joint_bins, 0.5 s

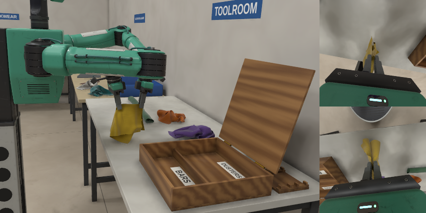R joints 90 25 -97 133 75 -87 103, 389 -38 1021, 18 2 -98, -10 99 0, 7. L joints 102 13 -110 98 -70 72 84, 498 -27 1021, -17 -2 -99, 9 -100 1, 10. Torso joints 703. Base. Camera 175 -1433 1378, 28 93 -24, 96 -28 4

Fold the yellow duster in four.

128 128 128 128 128 128 128 11 123 128 129 122 134 131 121 12 128 128 128 128
